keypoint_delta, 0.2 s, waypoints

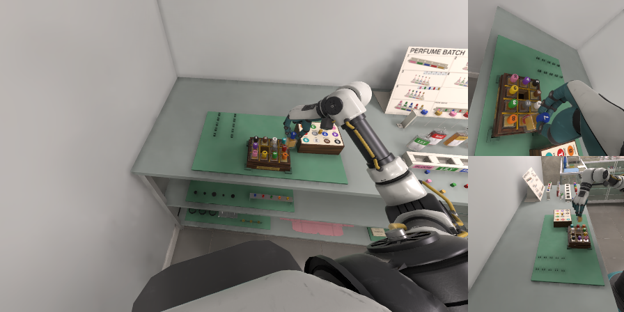R 211 508 474, 0 100 1, -81 -1 59, 11, tips 15 33 124, 23 59 125, 6 60 126, -10 43 56, -22 42 51. Base. Camera 673, 0 80 60, 100 0 0

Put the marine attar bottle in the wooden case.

R446499509489501506511501497t500512496i499494498m500494498r500500500l500500500 B500500500
